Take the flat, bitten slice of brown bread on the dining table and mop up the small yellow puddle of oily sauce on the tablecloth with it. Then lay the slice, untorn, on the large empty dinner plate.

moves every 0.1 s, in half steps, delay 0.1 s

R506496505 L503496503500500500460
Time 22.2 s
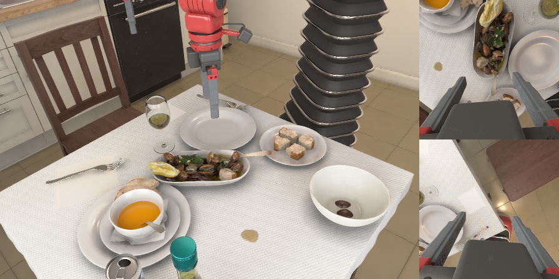C537 R435587517500600500481500598080e473507548 L493603421500600500481500598080e518530464

L499494502501498503460
L496490500501492507460
L488484497505484513460
L480478495506478520467
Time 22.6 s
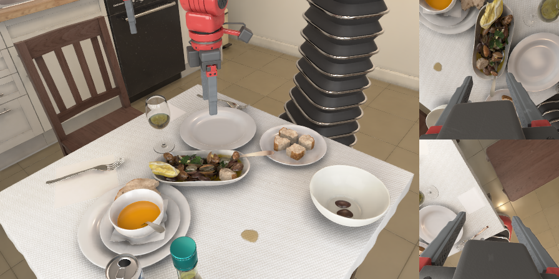C537 R435587517500600500481500598080e473507548 L492602421497600501478499597050e518530464

R506498507 L477474492508472526500
L474470490509468528500
L475470488511468529500
L471466487511468529500
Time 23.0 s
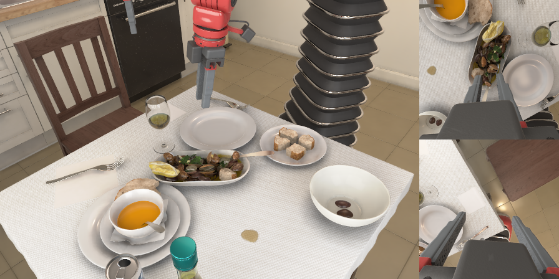C537 R435587517500600500481500598080e473507548 L488598419481598505461488591024e519524462

L478470490509472524500
L485476495505480518500
R506496505 L488484497503486512500
L491486496504486511500
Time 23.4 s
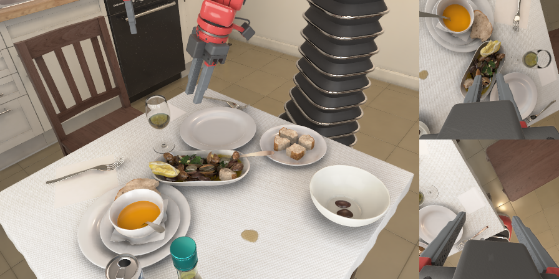C537 R435587517500600500481500598080e473507548 L483593417466594505450477583024e521518460

L495486491504484511500e500464485
L493484492503486512500e499438478
L483476494505482518500e510426467
L475468493508476521500e524432467
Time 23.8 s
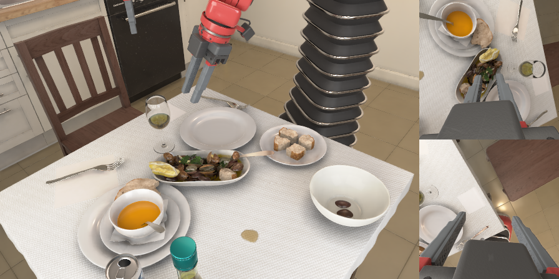C537 R435587517500600500481500598080e473507547 L481591415458591504444470577024e521512458

L473462488513468519500
L474460486518464513500e504484482
L474460484523464508500e492502490
L470460484524464506500e484512493
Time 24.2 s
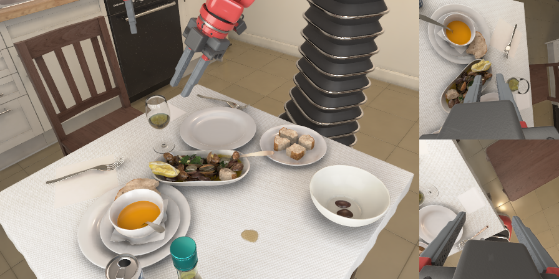C537 R435587517500600501481500598080e473506547 L476585412448585503433457561024e525502453

L472462485524464504500e485512489
L473462483524464504500e487508490
L473460483523464506500e491502485
L472460485523464506500e491502485
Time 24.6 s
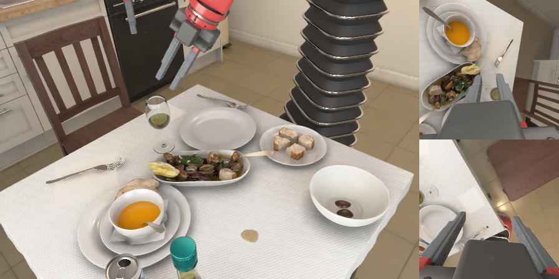C537 R435587517500600500481500598080e473507547 L471578408445584504423448536024e523504451

L474462484523464504500e491502487
Re497502501 L476466485521468503500
L483474490516476503500e494492484
L489480495509484504500e498498490
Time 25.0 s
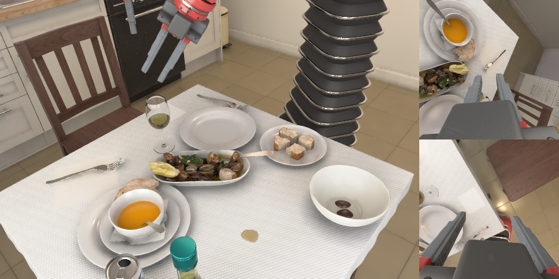C537 R435587517500600500481500598080e473505547 L465572405443582503419443510024e521503449

L498490499505492502500
hold
hold
hold
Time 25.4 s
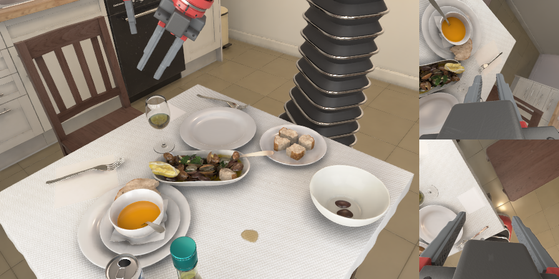C537 R435587517500600500481500598080e473507548 L464570404441581503419441504024e521503448

hold
hold
L502496505
L503494508
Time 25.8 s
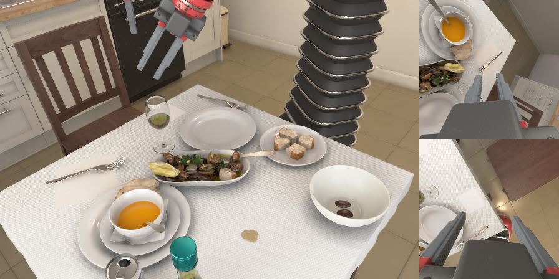C537 R435587517500600500481500598080e473507548 L464570404441581503419441504024e521503448

hold
hold
hold
hold
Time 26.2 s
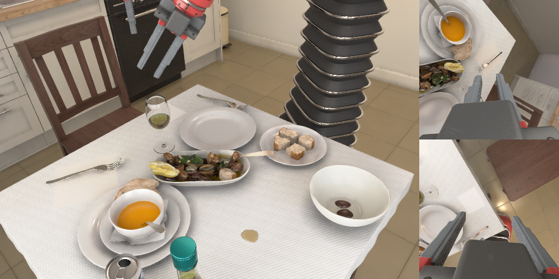C537 R435587517500600500481500598080e473507547 L464570405441581503419441504024e521502449

R506500505 L503500503
R506508505e498512504 L503508503e496512500
R506518507e498522504 L503518503e496524498
R504528506e499534502 L501528503e498536499
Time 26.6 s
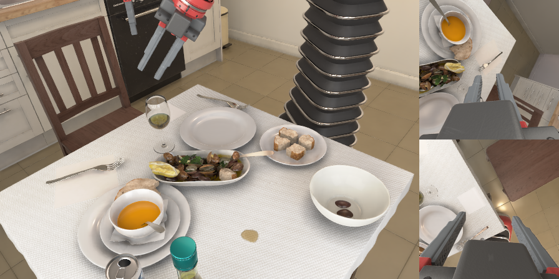C537 R435588517500600501481500598080e473508548 L464572405441581503419441504024e521503449

R504538506e500544500 L501538503e498546499
R506548505e500554500 L501548503e498554499
R506556505e500562500 L503556503e499560497
R506564505e502568501 L503564503e497562497
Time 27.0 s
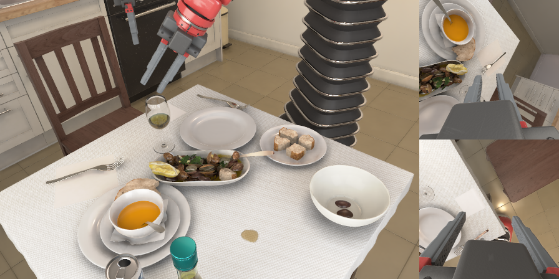C537 R435597517500600500481500598080e473515548 L464580405441581503419441504024e521511449

R504560506e502562501 L503558503e499560497
R505554504e500556500 L501552503e499556497
R505546504e500552500 L501546503e498554499
R506546505e500556500 L501548503e498554499
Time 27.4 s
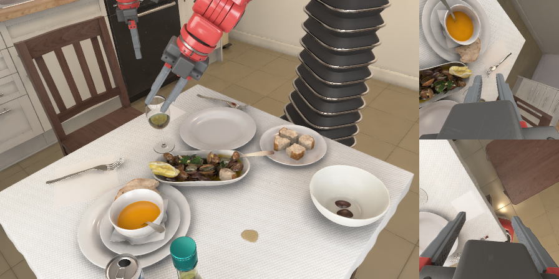C537 R435608517500600500481500598080e473527548 L464592405441581503419441504024e521522448

R506550505e500558500 L501552503e498556499
R505552504e500556500 L502552501e499556497
R505552504e500554500 L504550502e499556497
R505548504e499552502 L503546503e498554499
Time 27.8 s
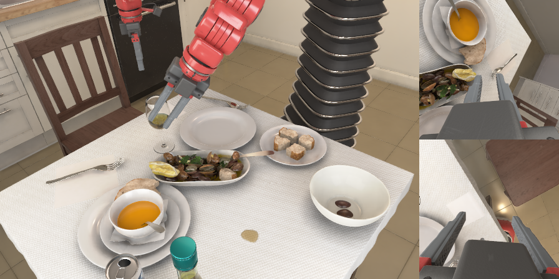C537 R435619518500600500481500598080e473537548 L464602405441581503419441504024e521532448

R506546505e499554502 L501546503e498552499
R504548506e499556502 L501548503e498554499
R504548506e500556500 L501548503e498554499
R505550504e500554500 L503550503e498554499
